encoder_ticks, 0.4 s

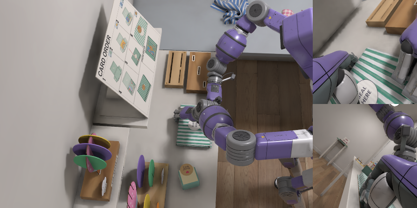R joints 114 48 -124 93 17 41 39, 475 -56 14, 13 62 -78, -7 79 61, 0, tips 21 44 80, 17 50 125, 6 44 74, -10 40 66. L joints 130 17 -123 91 69 -41 60, 561 -15 14, -11 6 -99, -87 48 12, 96, tips 14 27 114, 18 -125 112, 4 -120 116, -12 -117 116. Torso joints 364. Base. Camera 475 878 1596, 14 -52 -84, -99 -11 -9
3350,2594,642,3102,2245,2509,2492,0,21,44,80,17,50,125,6,44,74,-10,40,66,3528,2245,654,3087,2838,1587,2729,96,14,27,114,18,-125,112,4,-120,116,-12,-117,116,364,0,0,2048

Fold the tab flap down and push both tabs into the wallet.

3350,2589,644,3090,2247,2510,2494,0,21,44,81,16,53,126,6,44,74,-10,40,66,3525,2249,651,3099,2822,1590,2739,96,15,29,113,21,-120,115,4,-121,116,-12,-117,116,364,0,0,2048
